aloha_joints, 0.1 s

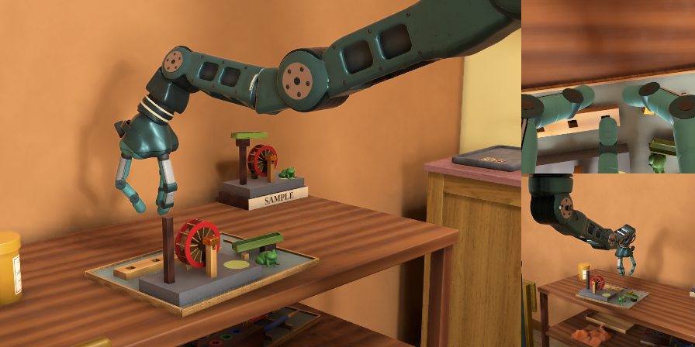R joints -24 61 38 26 -71 125, 645 286 95, 7 -7 -99, -27 -96 5, 30, tips 0 -23 152, 20 12 153, -20 11 153. Torso joints 546. Camera -563 690 412, 87 -44 -21, -45 -89 0
[-0.418, 1.057, 0.658, 0.458, -1.244, 2.185, 0.20, 0.000, -0.023, 0.152, 0.020, 0.012, 0.153, -0.020, 0.011, 0.153, 0.546]

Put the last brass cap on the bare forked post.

[-0.417, 1.054, 0.663, 0.459, -1.248, 2.186, 0.20, 0.000, -0.023, 0.152, 0.020, 0.012, 0.153, -0.020, 0.011, 0.153, 0.537]
